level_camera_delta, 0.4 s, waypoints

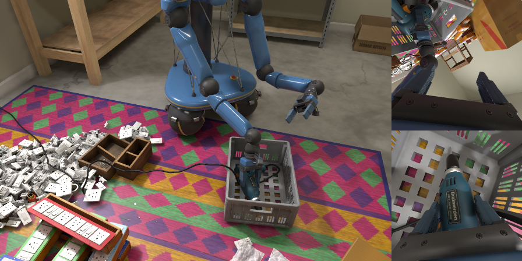R 253 1079 911, -2 91 -42, -91 -19 -37, 72. L 456 811 1063, -58 22 -78, 49 -67 -56, 90. Camera 1165, 0 64 77, 100 0 0

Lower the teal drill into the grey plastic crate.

R495510499499502498491 L500500500
